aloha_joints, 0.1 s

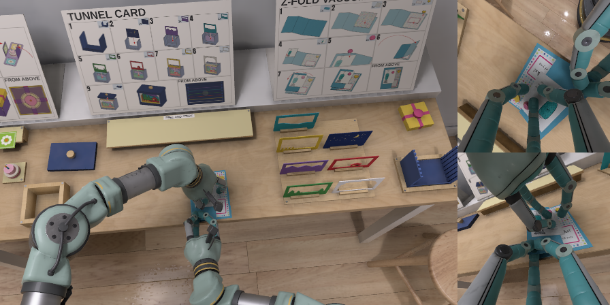R joints 66 7 -110 93 12 -74 -97, 569 124 31, 81 41 -42, -1 -71 -71, 0, tips 0 -5 146, 6 3 146, -9 6 147. L joints 87 18 -116 58 128 -59 43, 647 107 27, 12 -27 -96, -99 8 -15, 17, tips 0 15 145, 15 -9 147, -14 -9 146. Torso joints 373. Base. Camera 341 -24 1081, 38 10 -92, 27 -96 0
[1.519, 0.315, -2.031, 1.018, 2.240, -1.030, 0.744, 0.12, 0.000, 0.015, 0.145, 0.015, -0.009, 0.147, -0.014, -0.009, 0.146, 1.155, 0.117, -1.927, 1.621, 0.211, -1.289, -1.699, 0.00, 0.000, -0.005, 0.146, 0.006, 0.003, 0.146, -0.009, 0.006, 0.147, 0.373, 0.000, 0.000, 0.000]

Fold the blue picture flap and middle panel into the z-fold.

[1.495, 0.310, -2.028, 1.001, 2.230, -1.019, 0.730, 0.13, 0.000, 0.018, 0.146, 0.014, -0.009, 0.146, -0.014, -0.008, 0.146, 1.158, 0.116, -1.926, 1.620, 0.219, -1.286, -1.703, 0.07, 0.000, 0.010, 0.137, -0.013, -0.007, 0.132, 0.013, -0.008, 0.132, 0.373, 0.000, 0.000, 0.000]
